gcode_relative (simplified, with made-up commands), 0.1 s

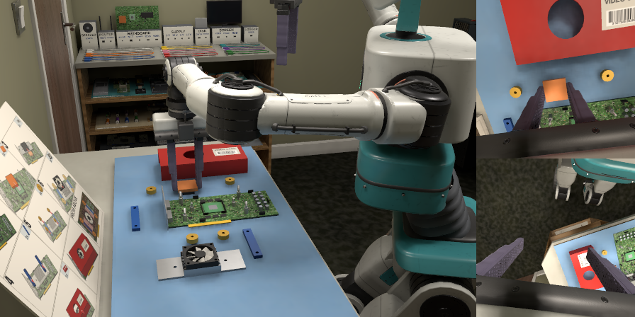R 339 -155 1126, 0 0 -100, 0 100 0, 128. L 506 144 884, 0 0 -100, -89 -46 0, 43. Base. Camera 137 1061 1393, 24 -88 -41, -97 -26 0

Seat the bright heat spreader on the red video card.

T2 G91 G1 X0.1 Y0.1 Z5.6 A0.0 B0.0 C0.0 S31.1
